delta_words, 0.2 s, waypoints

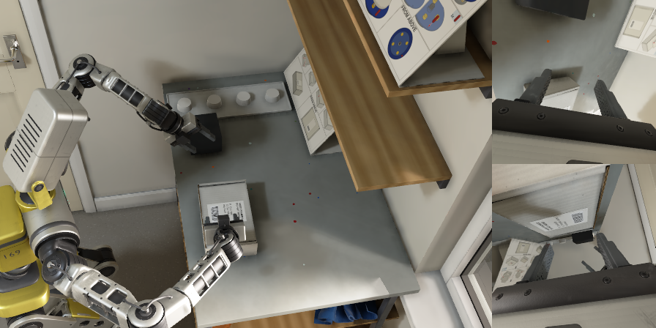R -11 1496 956, -10 59 80, -99 2 -14, 70. L -79 1475 1227, 64 77 9, 76 -64 12, 70. Base. Camera 2433, 3 79 61, 100 -4 0

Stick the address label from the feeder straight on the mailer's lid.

R up 21 near 38 tipaway 0 L right 0 B500500500
